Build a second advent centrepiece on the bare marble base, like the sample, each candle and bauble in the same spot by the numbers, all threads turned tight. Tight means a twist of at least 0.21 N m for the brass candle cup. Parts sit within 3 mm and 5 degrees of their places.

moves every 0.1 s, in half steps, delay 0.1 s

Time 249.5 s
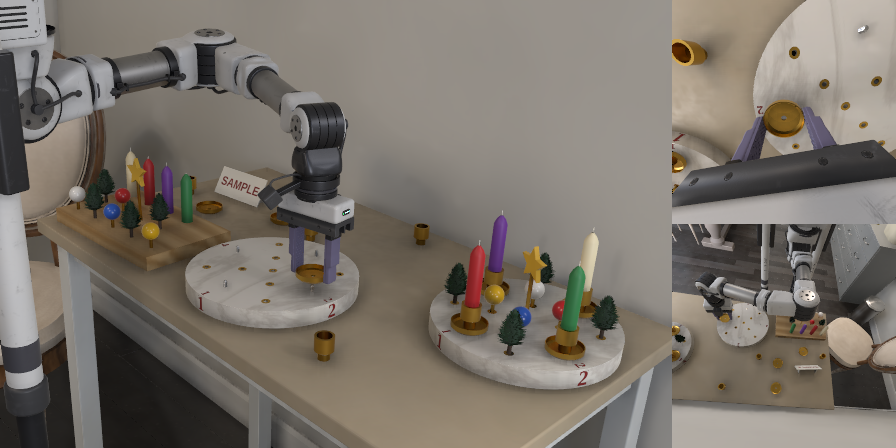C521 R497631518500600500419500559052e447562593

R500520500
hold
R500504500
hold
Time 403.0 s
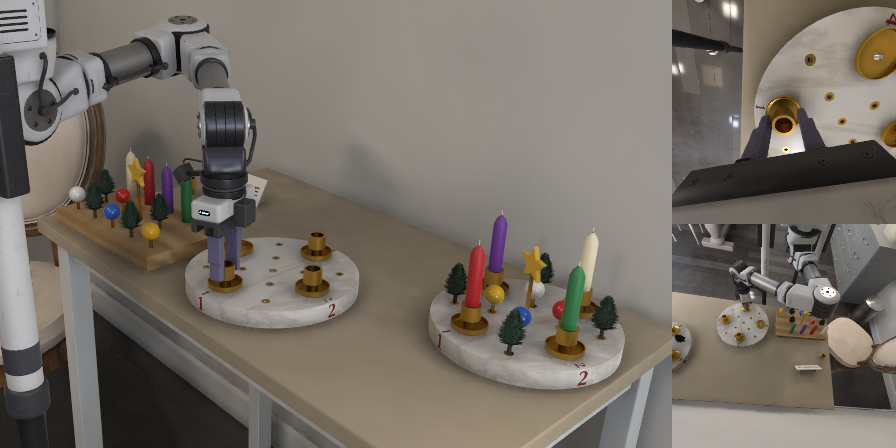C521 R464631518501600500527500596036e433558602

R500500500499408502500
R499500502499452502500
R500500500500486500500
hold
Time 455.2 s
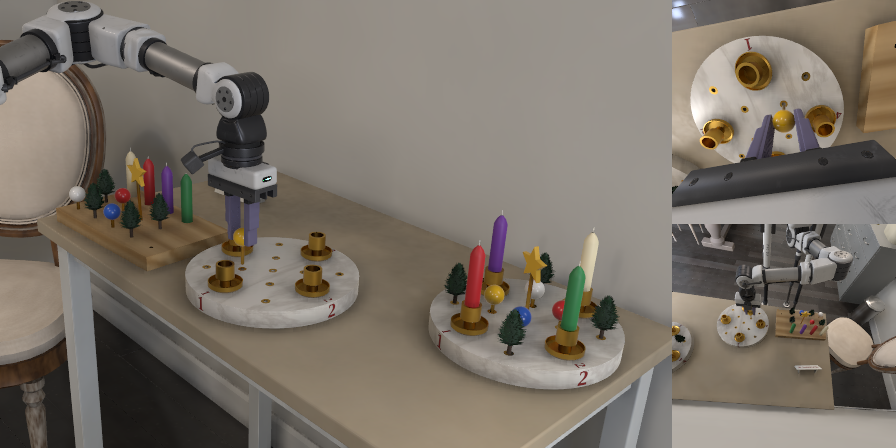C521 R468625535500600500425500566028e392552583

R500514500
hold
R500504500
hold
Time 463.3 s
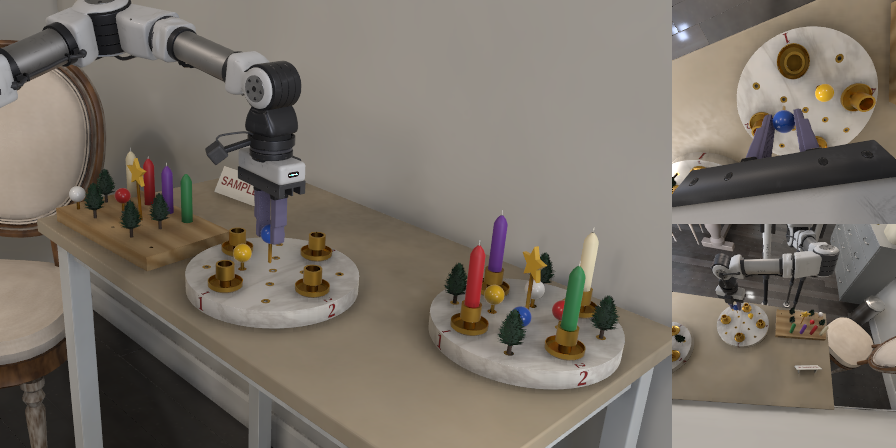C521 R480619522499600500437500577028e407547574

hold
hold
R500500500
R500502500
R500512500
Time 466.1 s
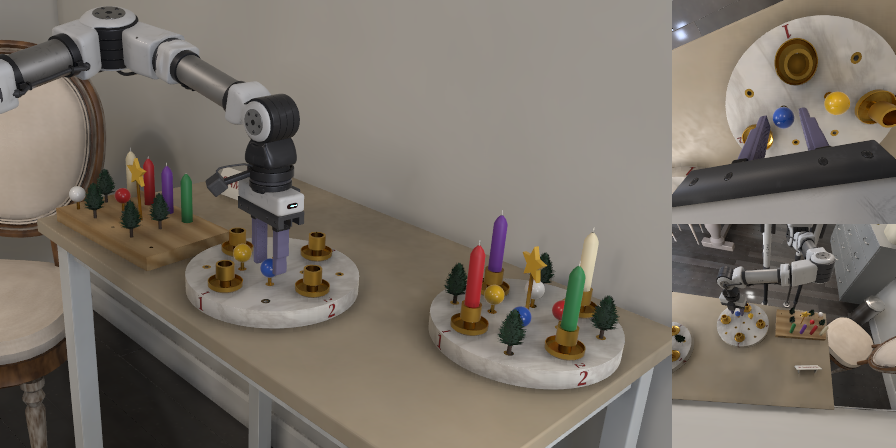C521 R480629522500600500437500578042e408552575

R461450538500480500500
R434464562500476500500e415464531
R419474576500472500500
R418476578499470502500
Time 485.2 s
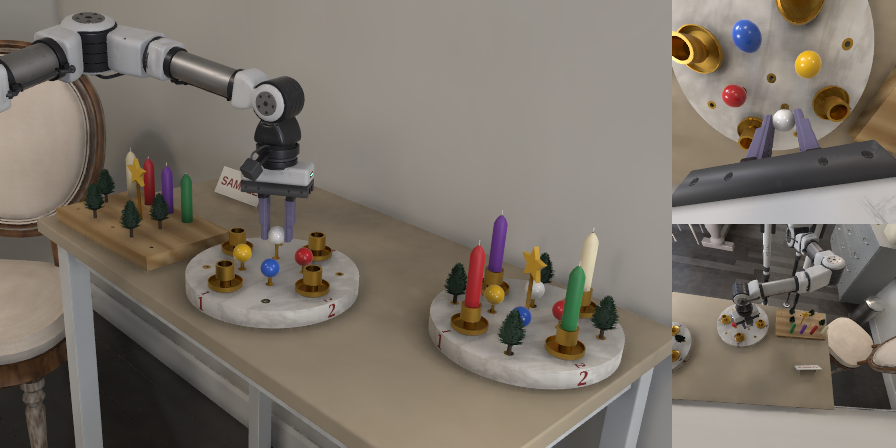C521 R481628547500600500402500519028e398556581

R500518500
R500516500500500500514
R500512500
hold
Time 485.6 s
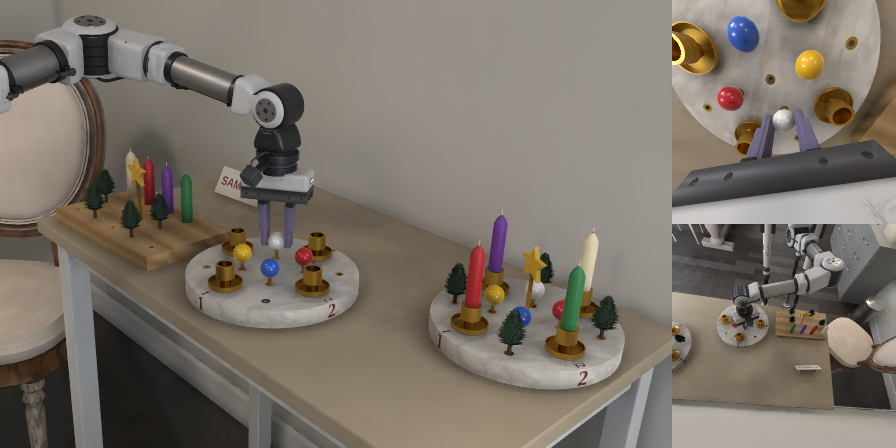C521 R481631547500600500402500519028e398558581

hold
hold
hold
hold
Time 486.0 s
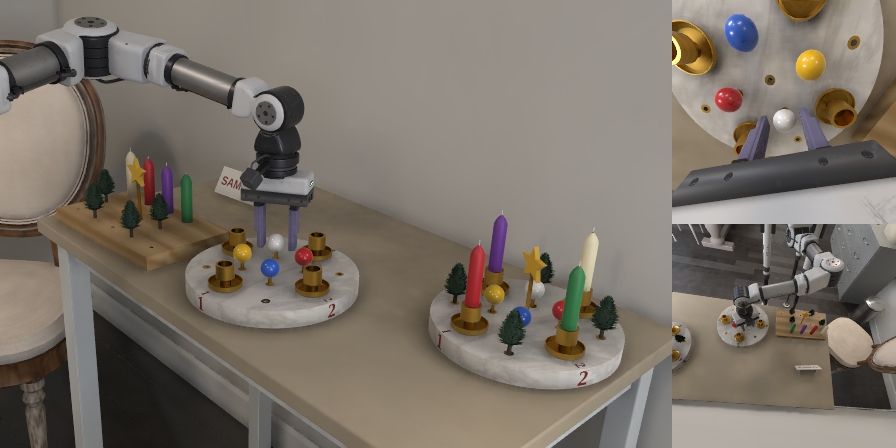C521 R481631547500600500402500519042e398558582

hold
R500482500
R500462500500500500508
R494444501
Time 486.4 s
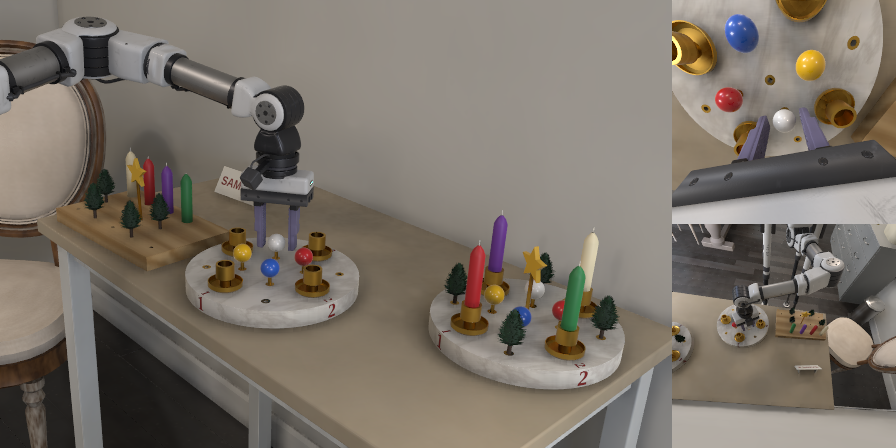C521 R481630547500600500402500519042e398558581

R483442504
R451454512
R419468519
R399480525e404472522
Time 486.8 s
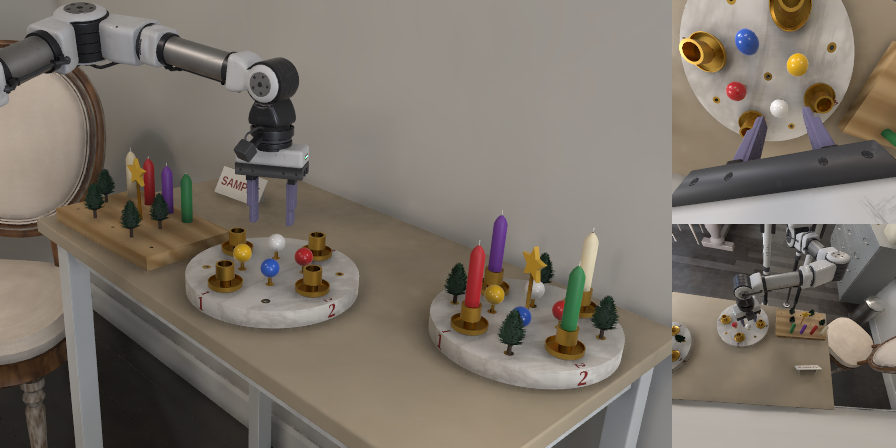C521 R478620548500600500402500519050e393552582

R394482524
R393486526
R393486526
R393486526
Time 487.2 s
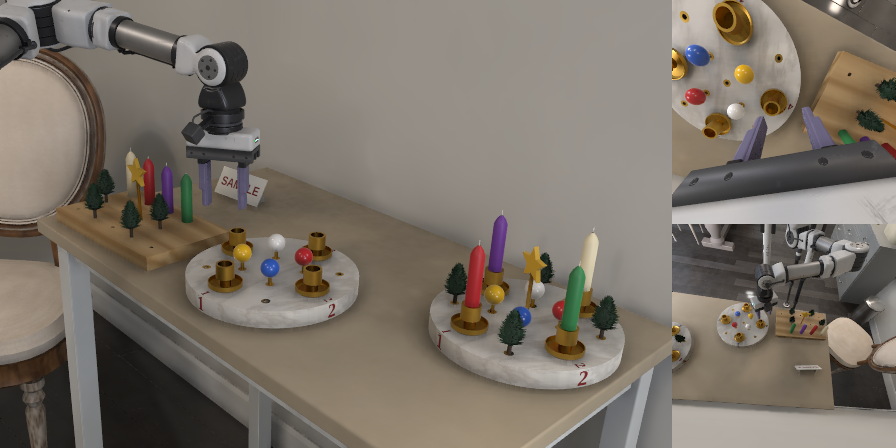C521 R456616553501600500402501519050e372547587

R394484524
R394484524
R393486526
R397494524
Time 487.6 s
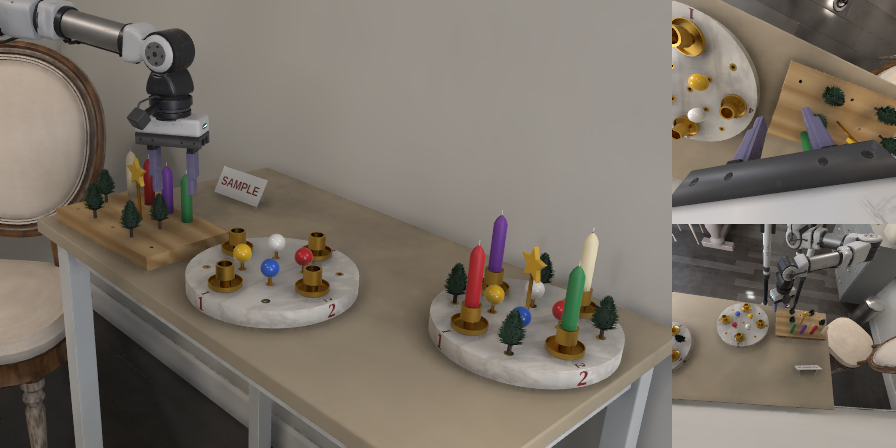C521 R434612558501600500402501519050e348545586

R407504522
R439522514
R472536508
R493530502
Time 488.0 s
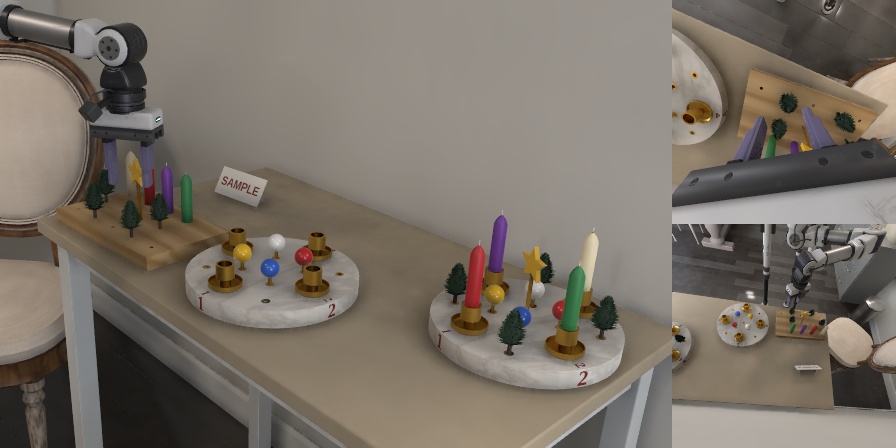C521 R416613563501600500402501519050e327547580

hold
R500500500502500501500
hold
R502504501
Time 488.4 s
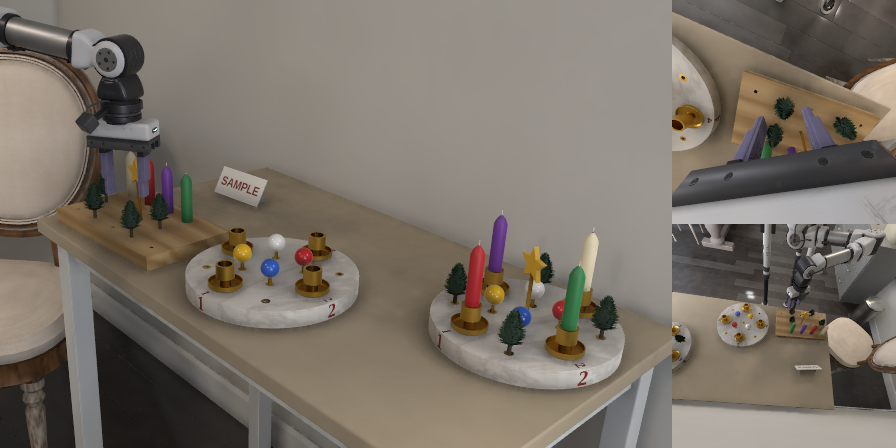C521 R415617563500600500402500519050e326549581

R500520503
R502540504
R502552504
R502556501
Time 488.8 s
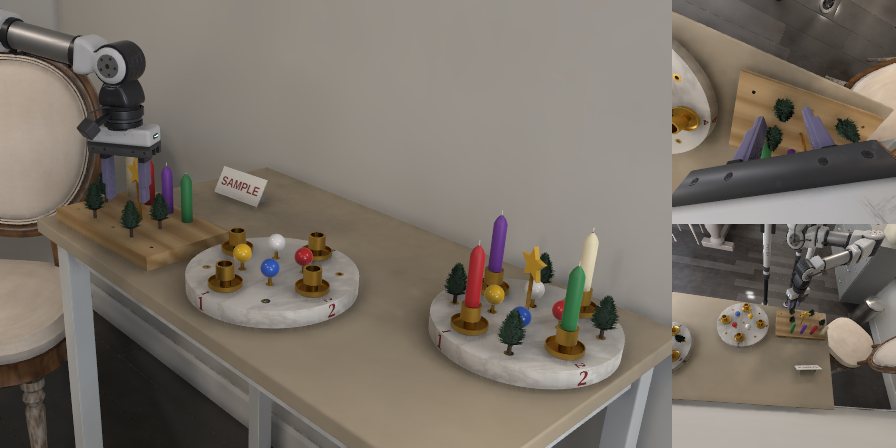C521 R415621563500600500402500519050e327550581

R500552500
R500544500
R500526500
hold
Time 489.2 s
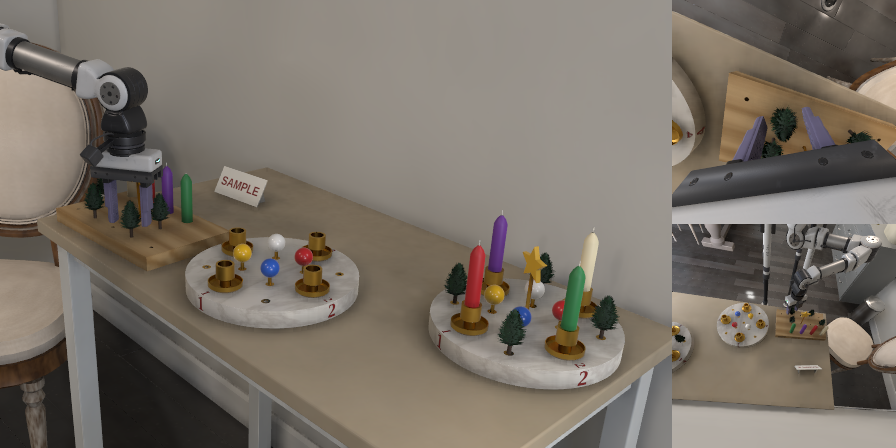C521 R415631564500600500402500519050e329555583

hold
R500500500500500500460
R500500500500500500460
R500500500500500500460
hold
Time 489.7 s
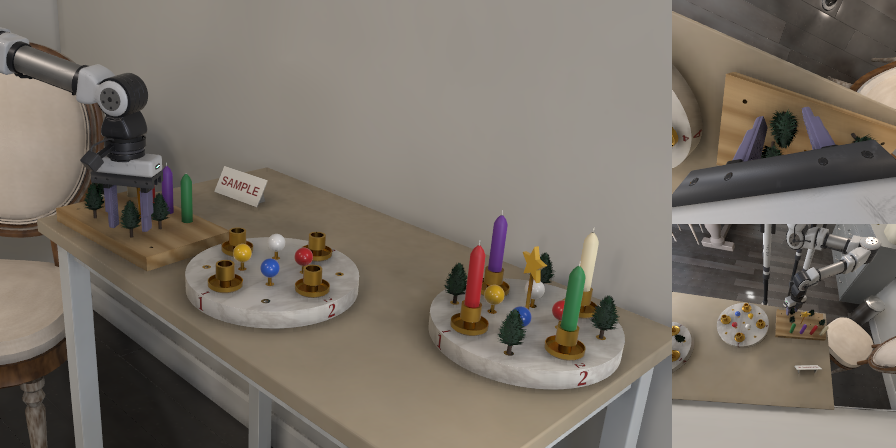C521 R415633564500600500402500519050e329556583

R500500500500500500461
hold
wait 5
R500478500
R501458498
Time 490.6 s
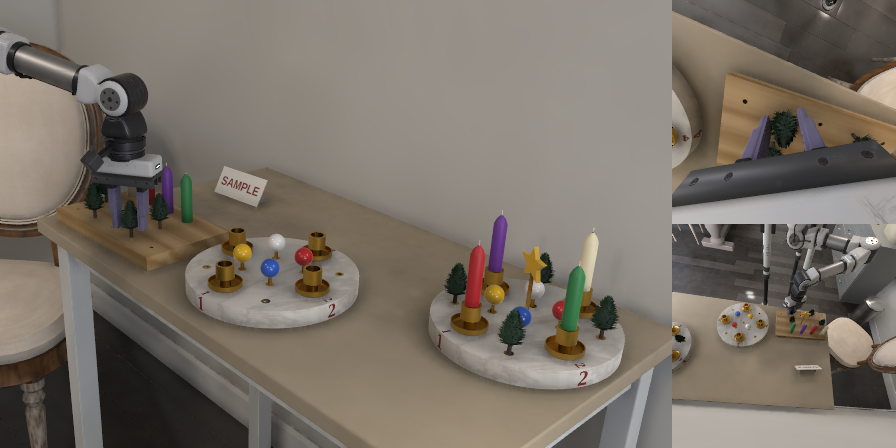C521 R415633563500600500402500519036e329556583

R513444487
R530446473
R556458450
R576474433
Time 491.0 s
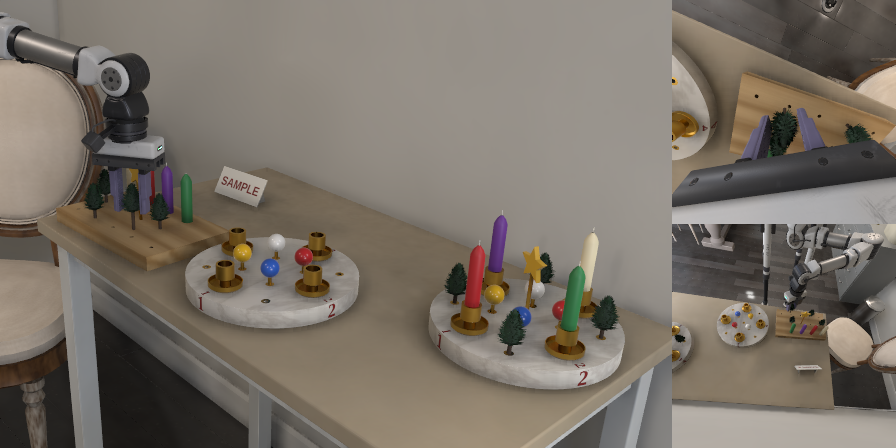C521 R418623561500600501402500519036e331551583

R586482423
R589484423
R589484423
R588484422498500499500
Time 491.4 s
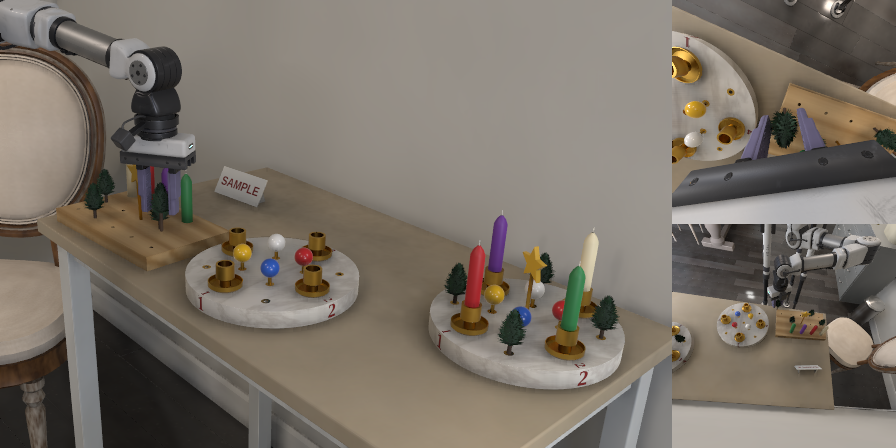C521 R435618547500600501402499519036e355547587

R588484422
R586482423
R588482425
R589484423
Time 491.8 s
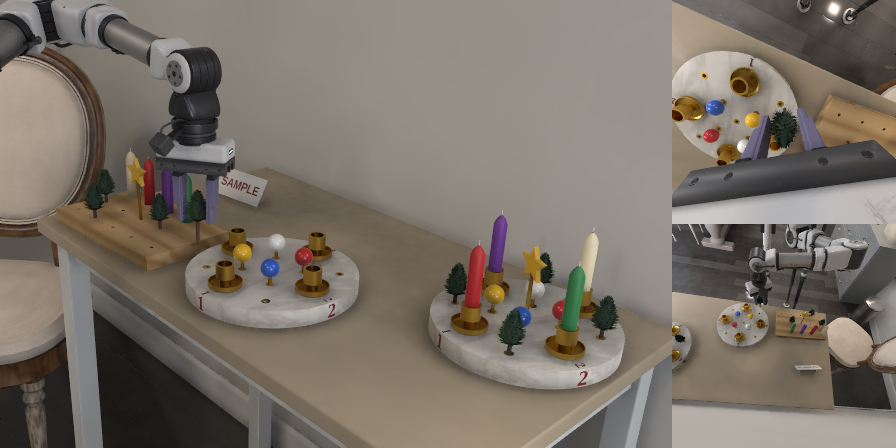C521 R453615531500600500402500519036e381544584

R588484422
R586488423
R579512433
R567540444
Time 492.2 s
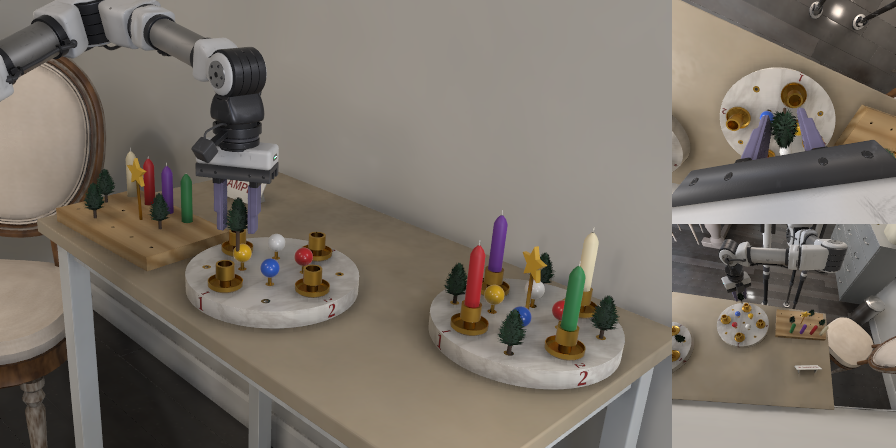C521 R471611515499600500402499519036e404543575

R541556466
R516554487
R501534498
R499514502
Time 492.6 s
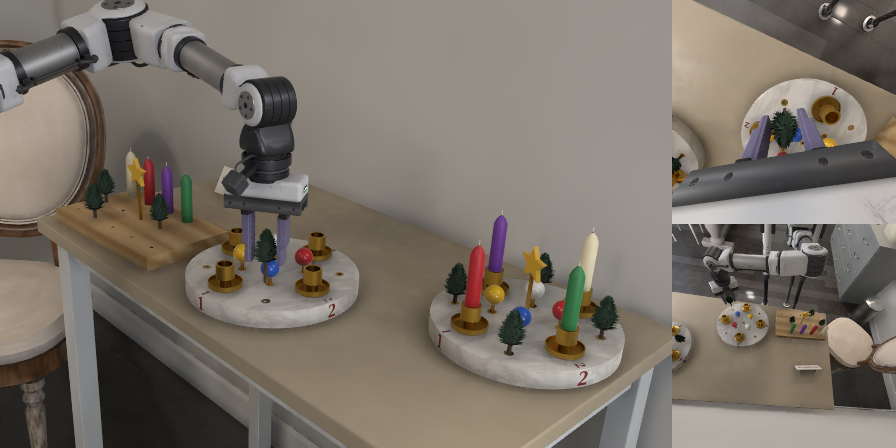C521 R480621507500600500402500519036e416549569

hold
hold
R502512501
R503522503
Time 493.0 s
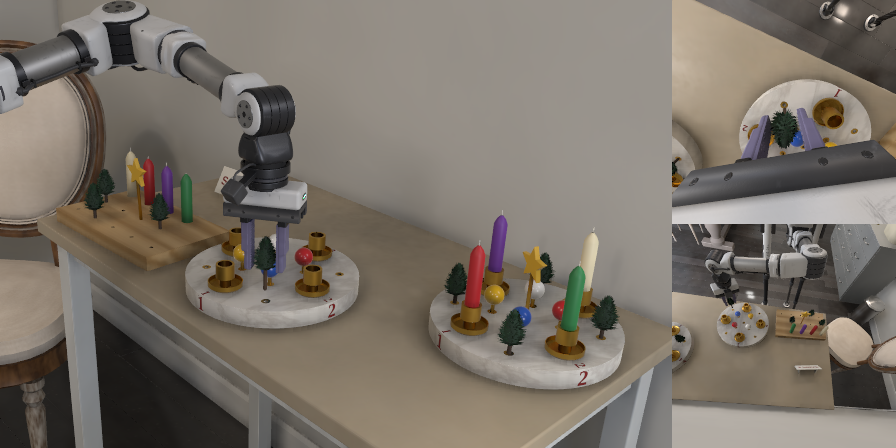C521 R480622507500600500402500519036e415549569

R503526503
R502520501
R500516500
R500514500
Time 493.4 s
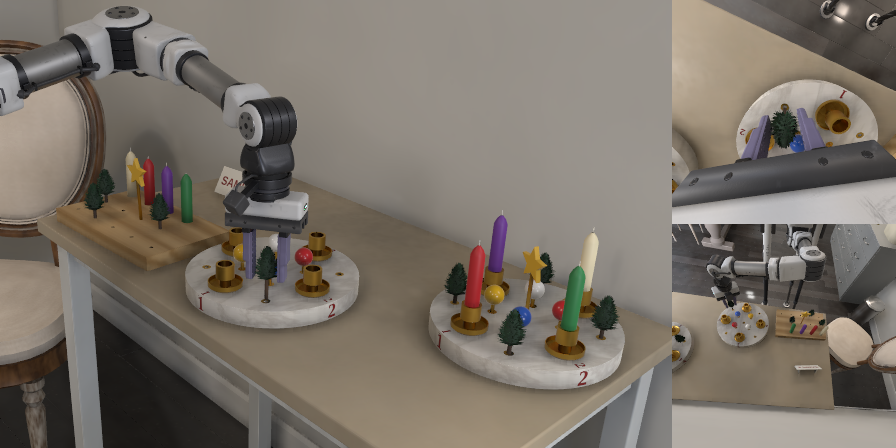C521 R480627507500600500402500519036e416552569

hold
R500504500
hold
hold
R500506500
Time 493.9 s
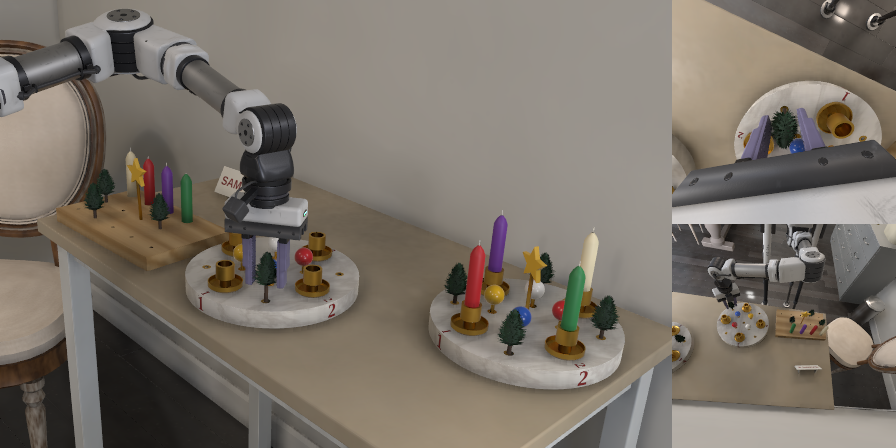C521 R480629507500600500402500519036e416553569

R500514500
R500518500
R500518500500500500514
hold
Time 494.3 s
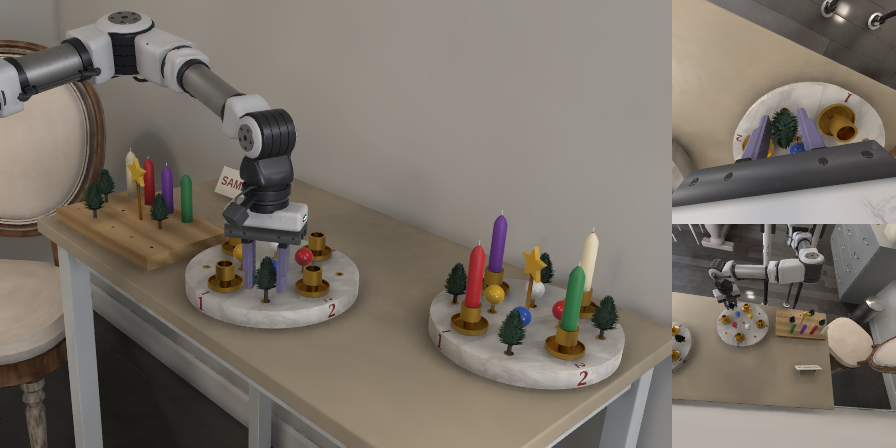C521 R480631507500600500402500519036e417554569

R500504500
hold
hold
hold
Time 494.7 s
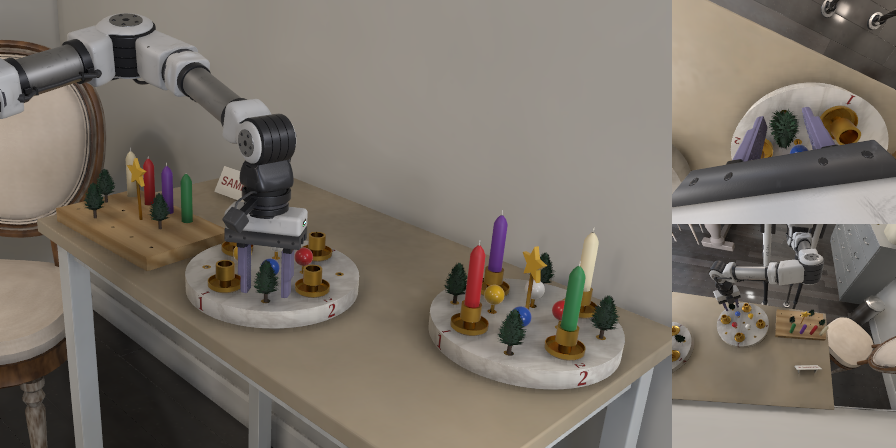C521 R480632507500600500402500519050e417555569

hold
hold
hold
hold
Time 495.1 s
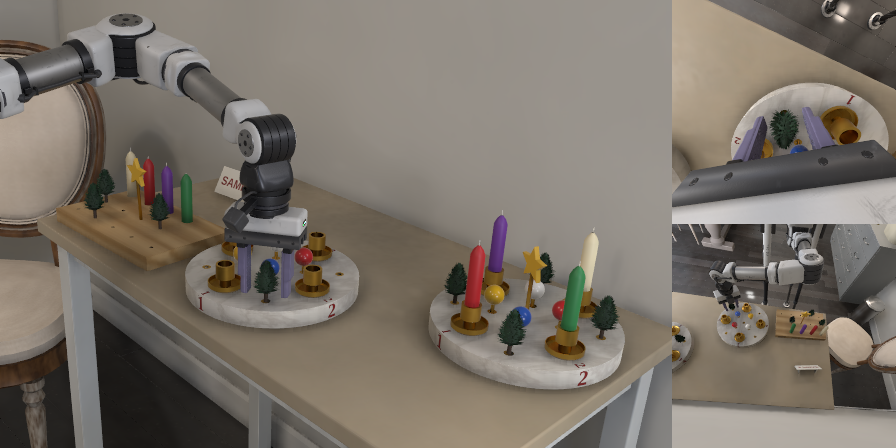C521 R480632507500600500402500519050e417555569

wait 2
R500480500
R500460500
R500446500
R500444500
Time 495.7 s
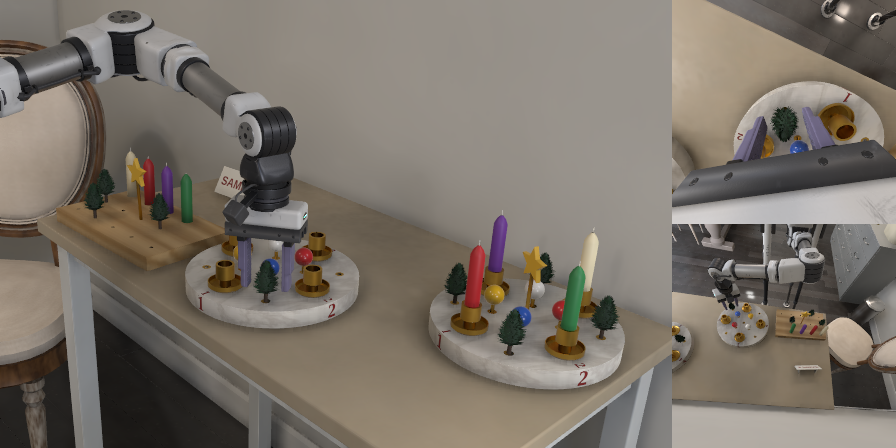C521 R480629507500600500402500519050e416553569

R497442503500496500500
R488440511500490500500
R463454532500484500500
R436470556499480502500
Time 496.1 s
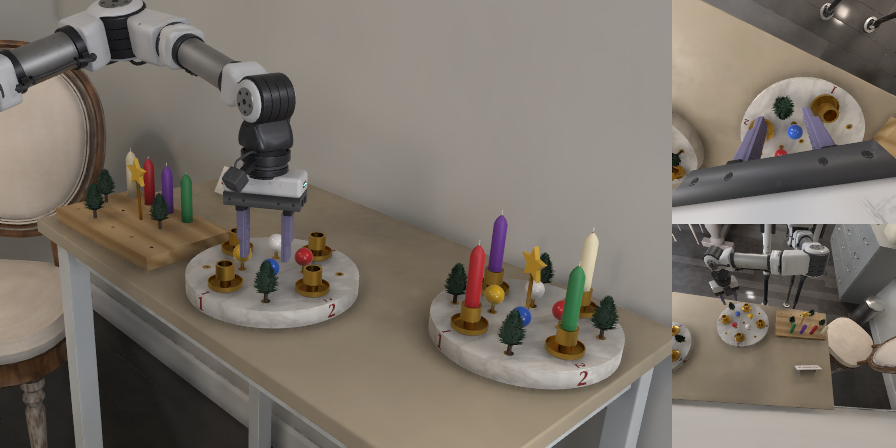C521 R479617508501600500401500516050e414547569

R419482573499476502500
R414486577500474500500
R414490577502472501500
R414492577500470503500
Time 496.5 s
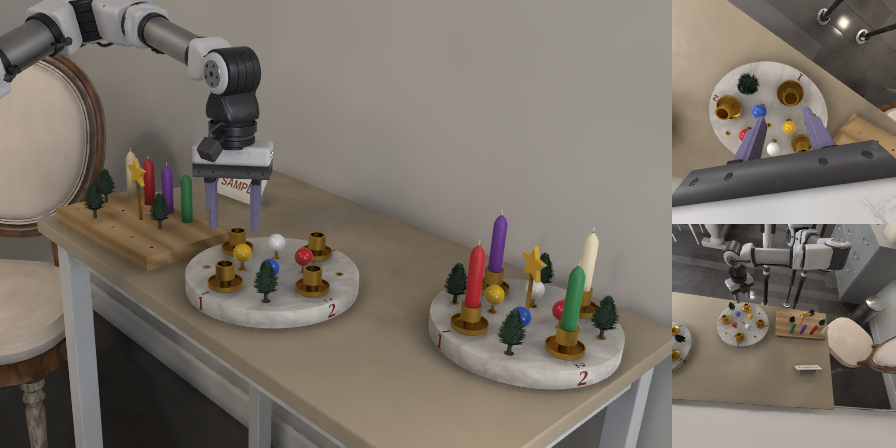C521 R464612521501600500400501500050e395542579

R414492577499468502500e383520536
R414490577500468500500e378530532
R414490579500466500500
R414490579500466503500
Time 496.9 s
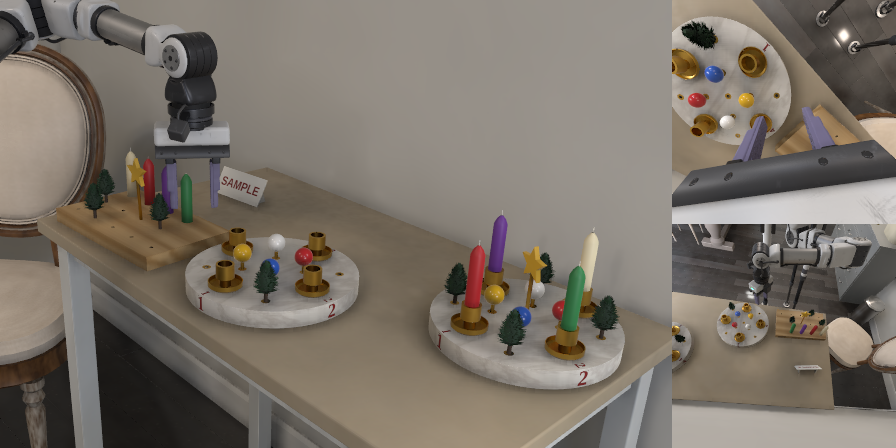C521 R447610537501600500402501478050e371544586

R414490577500464503500
R414490577500464500500
R414490577500466500500
R414490577500466500500
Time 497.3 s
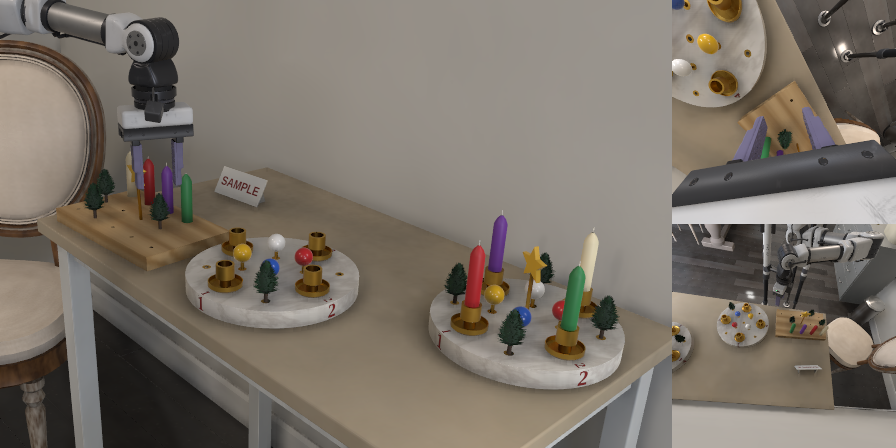C521 R429607553501600500411501454050e344544585

R415490578500468503500
R415492578500470503500
R415492578502472501500
R416496576500474500500
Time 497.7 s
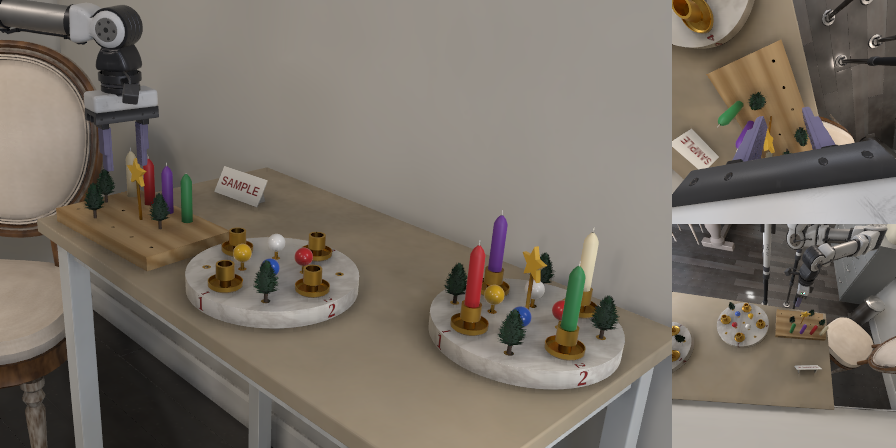C521 R414606567500600500422500437050e321545577

R423518569500476500500
R436544556502478501500
R462558534502482501500
R486554514500486500500
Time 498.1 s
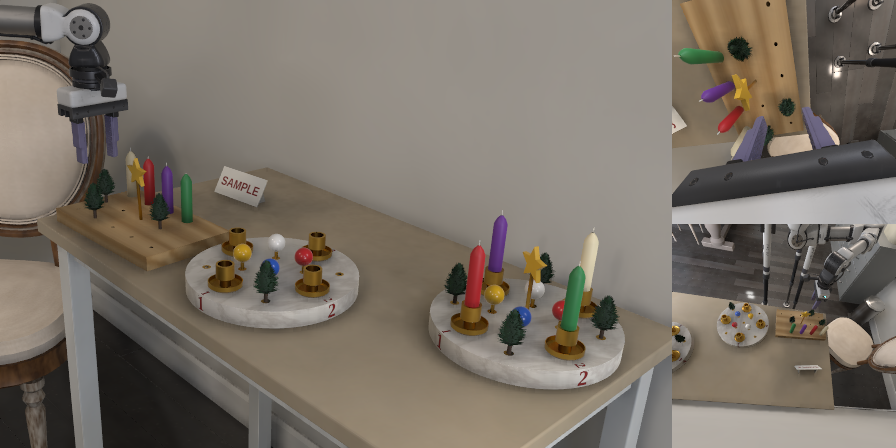C521 R397607581501600500435500424050e306550569

R499534502
R500512500
hold
hold
